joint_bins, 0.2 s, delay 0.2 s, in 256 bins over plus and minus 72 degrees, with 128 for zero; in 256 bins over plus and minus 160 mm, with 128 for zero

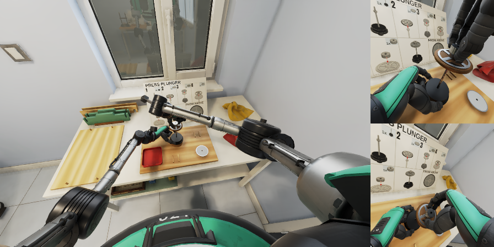R joints 57 10 -71 79 18 -102 101, 527 -29 957, 1 1 -100, 72 -70 0, 32, tips 15 23 124, 24 70 125, 6 70 125, -10 40 66, -22 39 59. L joints 28 6 -25 51 78 -43 -16, 531 -17 825, -19 -74 -65, -97 25 0, 40, tips 16 -9 124, 16 -84 125, 6 -45 63, -10 -43 56, -22 -42 51. Torso joints 379. Base. Head -9 47. Camera 86 -12 1436, 66 -10 -74, -15 -99 0

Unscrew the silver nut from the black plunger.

128 128 128 127 128 128 128 86 128 128 128 128 128 128 128 128 128 128 128 128 128 128 128 128 128 128 128 128 128 127 67 128 128 128 128 128 128 128 128 128 128 128 128 128 128 128 128 128 128 128 128 128
